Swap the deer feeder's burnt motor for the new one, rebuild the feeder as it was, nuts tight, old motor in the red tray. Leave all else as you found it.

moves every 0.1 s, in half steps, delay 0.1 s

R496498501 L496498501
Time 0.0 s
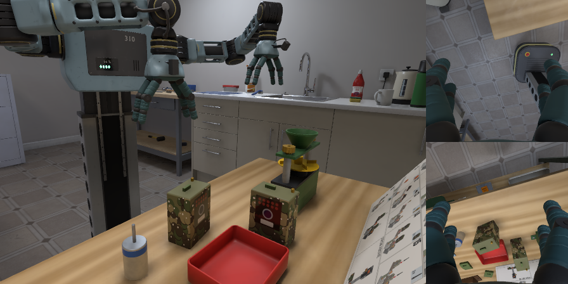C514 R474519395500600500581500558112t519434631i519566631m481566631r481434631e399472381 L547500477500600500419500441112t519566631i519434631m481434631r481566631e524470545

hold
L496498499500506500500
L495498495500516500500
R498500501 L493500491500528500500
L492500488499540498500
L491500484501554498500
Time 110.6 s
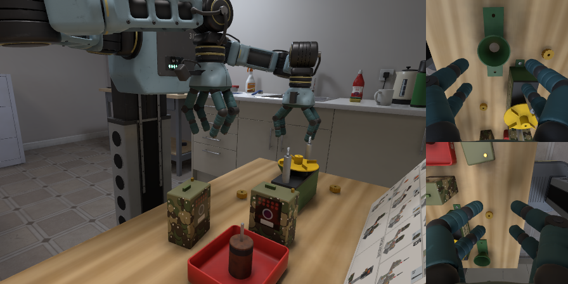C514 R496526381501600500422501563033t519475631i519525631m481525631r481476631e427478343 L562540428500600500578500438069t518543631i519457631m481457631r481543631e572487504

R444596512 L498568506
R467582508 L499550504
R483556507 L499530502
R492530503
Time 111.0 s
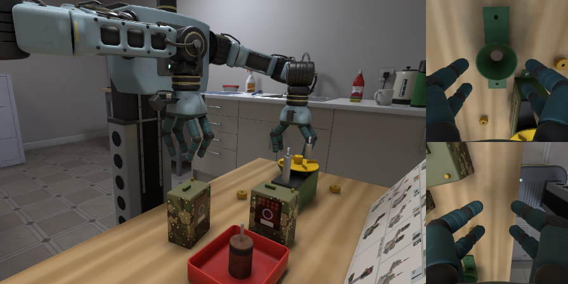C514 R487540382500600500422500563033t519475631i519525631m481525631r481475631e421482344 L562550429500600500578500438069t518543631i519457631m481457631r481543631e572490505

L497506503
hold
hold
hold
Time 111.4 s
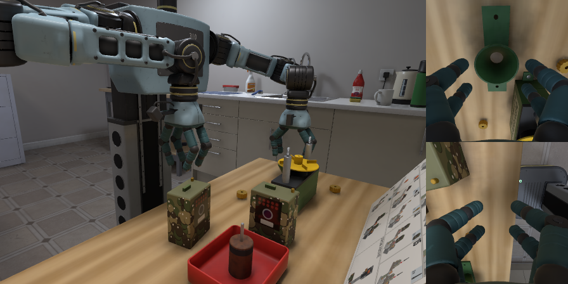C514 R486543382500600500422500563033t519475631i519525631m481525631r481475631e420482344 L562552429500600500578500438069t518543631i519457631m481457631r481543631e571491505

hold
hold
R500498503
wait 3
L499510502500498500500
L499522502500496500500
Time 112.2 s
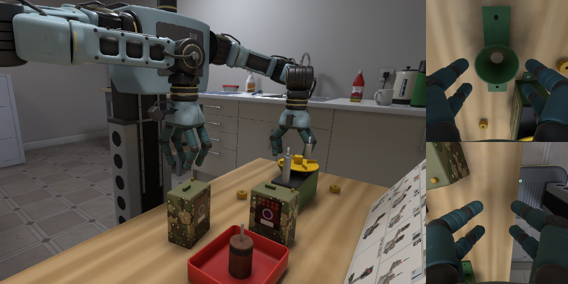C514 R486543383500600500422500562033t519475631i519525631m481525631r481475631e421482344 L562552429500600500578500438069t518543631i519457631m481457631r481543631e571491505

L499546502
L499562502500496500500
L500554500
L499534502
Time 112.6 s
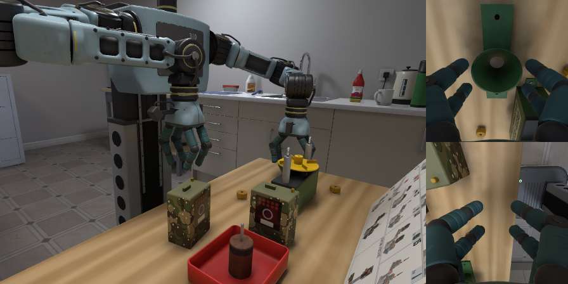C514 R486543383500600500422500562033t519475631i519525631m481525631r481475631e421482344 L562560429500600500579501439069t518543631i519457631m481457631r481543631e570494504

L499514502
hold
hold
hold
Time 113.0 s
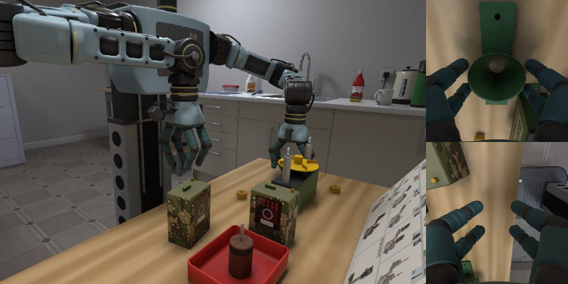C514 R486543383500600500422500563033t519475631i519525631m481525631r481475631e421482344 L562562429500600500580500440069t518543631i519457631m481457631r481543631e570495504

Lt500494500i500506500m500506500r500494500
Lt500488500i500512500m500512500r500488500
Li500512500r500488500
Lt500499500i500502500m500502500r500498500
Lt500496499i500508499m500508499r500493499
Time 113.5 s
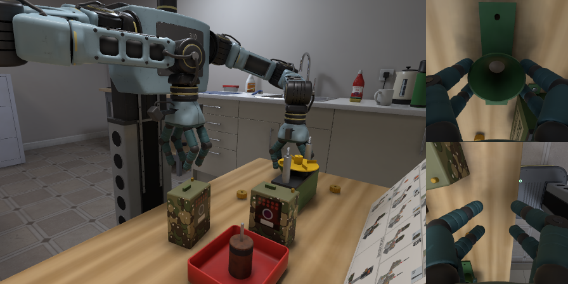C514 R486543383500600500422500563033t519475631i519525631m481525631r481475631e421482344 L562562429500600500580500440056t519536631i519464631m481464631r481536631e570495504

Lt500491498i500516497m500516497r500485497
Lt500487497i500520496m500520496r500480496
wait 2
L499464502r500483497
L499430502t500490499e511468502
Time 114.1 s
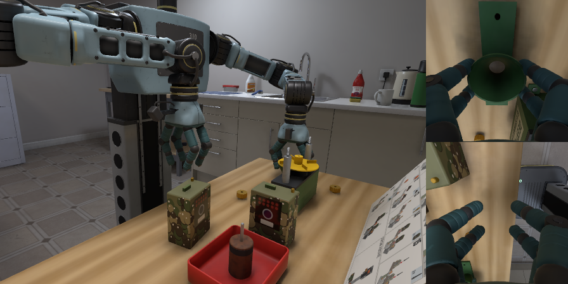C514 R486543383500600500422500563033t519475631i519525631m481525631r481475631e421482344 L562562429500600500580500440050t519533630i519466631m481466631r481533631e570495504

Re504494498 L499396502
L499380502
L499372502
L500368500
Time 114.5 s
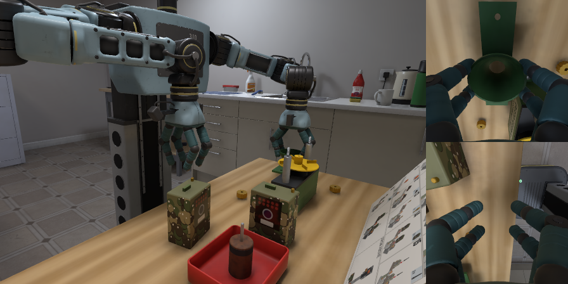C514 R486543383500600500422500562033t519475631i519525631m481525631r481475631e421482344 L562547429500600500580500440050t519533630i519466631m481466631r481533631e572488505

L497366492
L496366478
L488374450500502500500
L482390423
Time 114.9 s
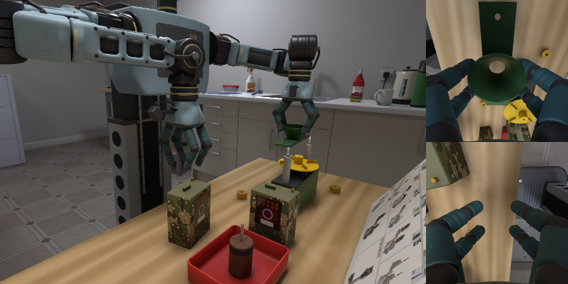C514 R487543383500600500422500563033t519475631i519525631m481525631r481475631e421481344 L562527427500600500580500440050t519533630i519466631m481466631r481533631e574481501

L474418395
L470442376500502500500e474464371
L467468365e461468362
L468488363
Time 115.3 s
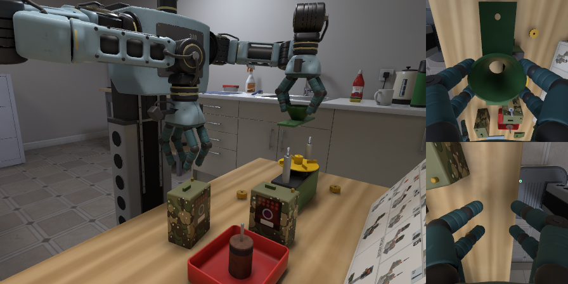C514 R487543383500600500422500563033t519475631i519525631m481525631r481475631e421481344 L558514411499600500579501439050t519533630i519466631m481466631r481533631e571475482

L471518382498502499500
L478542407
L486548443
L492540472
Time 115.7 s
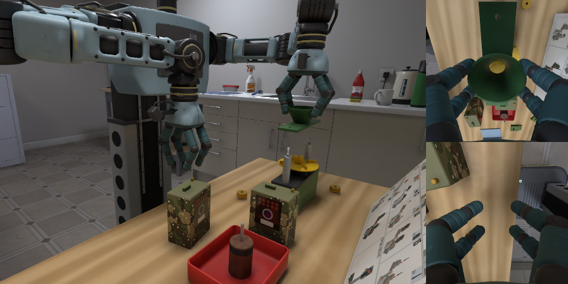C514 R486543382500600500422500563033t519475631i519525631m481525631r481475631e421481344 L554517393499600501579501438050t519533630i519466631m481466631r481533631e563475467

L497524492
hold
hold
hold
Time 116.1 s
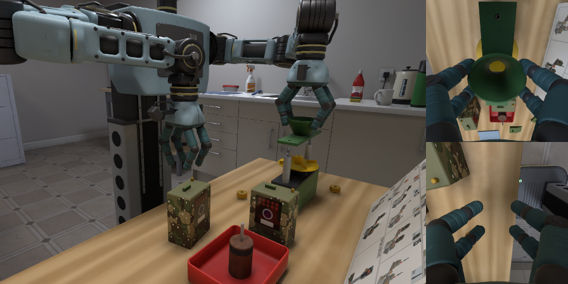C514 R486543383500600500422500562033t519475631i519525631m481525631r481475631e421481344 L554521391500600500578500438050t519533630i519466631m481466631r481533631e563476466

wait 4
L502498504
hold
hold
hold
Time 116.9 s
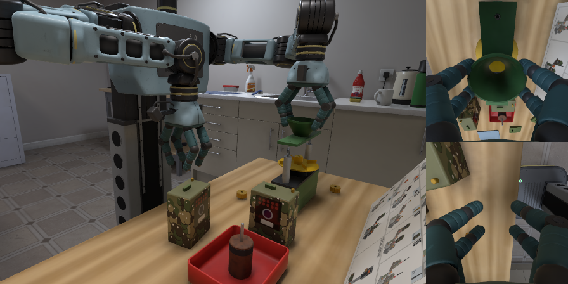C514 R486543382500600500422500563033t519475631i519525631m481525631r481475631e421481344 L554521391500600500578500438050t519533630i519466631m481466631r481533631e563476466

hold
L497504503
L497508503500502500500
L497516503
L499520504
